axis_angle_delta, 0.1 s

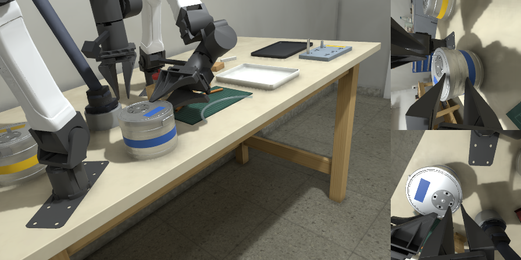R 128 -133 927, 0 0 -100, -97 -23 0, 19. L 185 -82 879, -44 -74 -50, 24 44 -87, 39. Camera 404 -731 1129, -19 88 -44, 98 15 -13

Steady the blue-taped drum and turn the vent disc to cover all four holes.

right position: 0.0 -0.2 -0.3; rotation: 0.41 -0.07 0.91 0.8
left position: 0.0 0.0 0.1; rotation: -0.72 0.54 -0.43 0.3; gripper: 3.6
